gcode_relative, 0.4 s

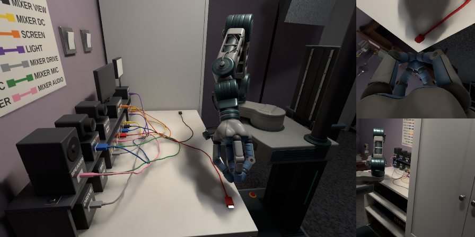R 347 345 84, 4 67 -74, -99 12 6, 4, tips 0 -16 158, 16 0 157, 0 7 157, -9 0 158. Base. Camera 553 721 430, -10 -91 -40, -99 10 1

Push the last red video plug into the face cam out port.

G91 G1 X0.0 Y0.0 Z0.0 A0.0 B0.0 C0.0 S23.6
M100 (thumb) 0.0 -17.2 0.1
M100 (index) -10.1 0.0 -2.5
M100 (middle) 0.0 49.1 48.6
M100 (ring) -44.7 0.0 45.8
